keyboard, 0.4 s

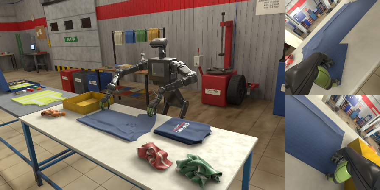R -407 714 1969, -1 100 0, -66 -1 -75, 41, tips 15 19 125, 21 75 126, 4 75 125, -13 76 122, -27 78 109. L 42 714 1749, -1 100 1, 83 0 56, 46, tips 15 -17 125, 21 -77 125, 4 -77 125, -12 -78 121, -27 -80 109. Base. Camera 729, -2 29 96, 100 6 0

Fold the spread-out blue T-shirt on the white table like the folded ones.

R> x10 thumb 0 7 0 index 0 -6 0 middle 0 -6 -1 ring 0 -6 0 little 0 -4 0 L> f1 x12 thumb 0 -7 0 index 1 7 1 middle 0 6 0 ring 0 5 0 little 0 4 0
